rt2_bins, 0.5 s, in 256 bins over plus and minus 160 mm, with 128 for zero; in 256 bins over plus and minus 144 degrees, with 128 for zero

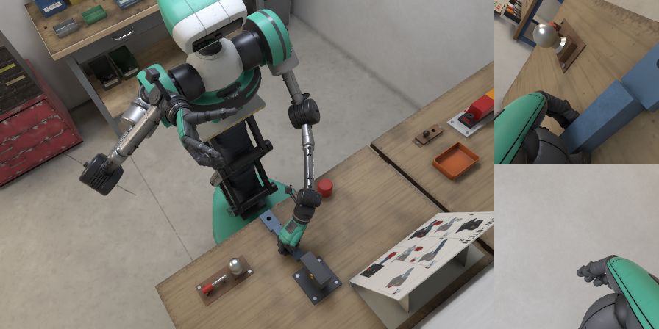R 445 -178 1556, 73 67 14, 68 -74 -4, 96, tips 15 -12 123, 21 106 124, 4 106 125, -13 107 122, -28 104 102. L 509 -71 877, 26 1 -97, -3 100 0, 26, tips 15 -30 124, 23 -71 125, 6 -71 125, -9 -40 60, -21 -39 54. Base. Camera 922 -332 2166, -52 21 -83, 53 84 -13

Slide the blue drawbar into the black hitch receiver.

0 128 128 128 128 128 128 0 128 128 128 128 128 128 128 128 128 128 128 128 128 128 128 125 127 150 128 120 127 226 128 121 122 128 131 125 127 131 125 128 127 127 128 127 127 128 128 128
